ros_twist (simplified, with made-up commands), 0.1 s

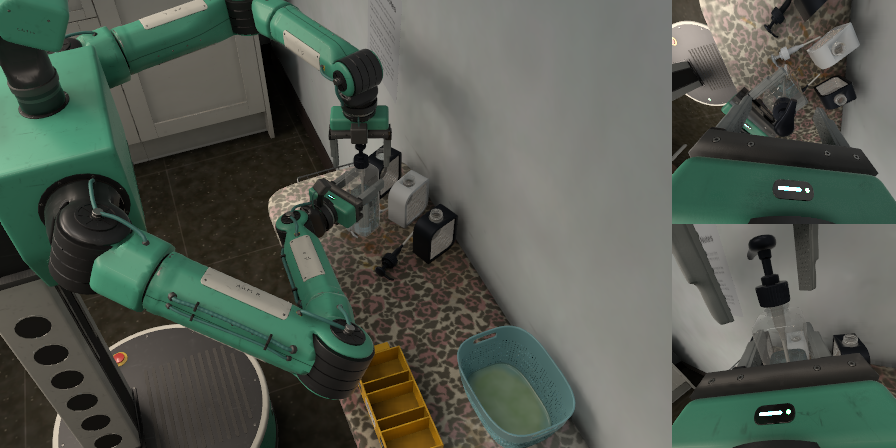R 600 -29 917, 90 44 0, 44 -90 1, 56. L 586 -36 980, 0 0 -100, 92 -39 0, 92. Base. Camera 235 -1018 1882, 19 67 -72, 94 -34 -6

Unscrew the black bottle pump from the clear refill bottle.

right_twist: {linear: {x: 0.000, y: 0.000, z: 0.000}, angular: {x: 0.00, y: 0.00, z: 0.00}}
right_gripper: {position: 0.050}
left_twist: {linear: {x: 0.004, y: -0.001, z: 0.001}, angular: {x: 0.01, y: 0.00, z: -1.90}}
left_gripper: {position: 0.092}
cmd_vel: {linear: {x: 0.000, y: 0.000}, angular: {z: 0.00}}
